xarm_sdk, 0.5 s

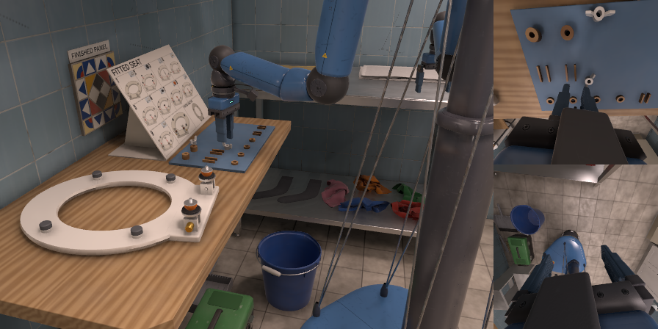R 270 -443 112, 0 0 -100, -57 -82 0, 94. L 423 334 63, 0 1 -100, 43 -90 -1, 25. Base. Camera -577 928 509, 75 -50 -42, -56 -83 -2
right.set_servo_cartesian([270.1, -442.5, 111.7, 179.9, -0.1, -34.6])
right.set_gripper_position(850)
left.set_servo_cartesian([422.6, 334.3, 62.9, -179.4, -0.1, 25.7])
left.set_gripper_position(222)
base.move(0.0, 0.0, 0.0)

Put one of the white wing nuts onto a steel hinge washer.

right.set_servo_cartesian([270.1, -442.4, 111.8, 179.9, -0.1, -34.6])
left.set_servo_cartesian([444.9, 315.2, 55.0, -180.0, -0.1, 24.2])
base.move(-0.1, 0.1, 0.0)
